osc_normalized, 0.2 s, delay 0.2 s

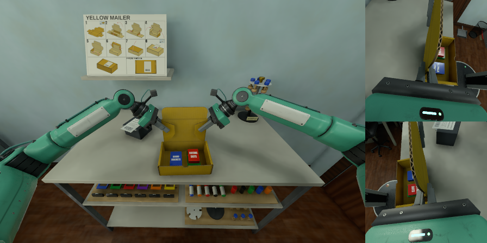R 578 -85 951, -2 70 -71, 100 3 0, 7. L 574 72 951, 1 -71 -70, -100 -1 0, 6. Base. Head 0 35. Camera 143 0 1295, 82 0 -58, 0 -100 0

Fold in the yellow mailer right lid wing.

[-0.002, -0.005, 0.000, 0.000, 0.000, 0.000, 1.00, -0.027, 0.001, 0.005, 0.000, 0.000, 0.000, 0.16, 0.000, 0.000, 0.000, 0.000, 0.000]
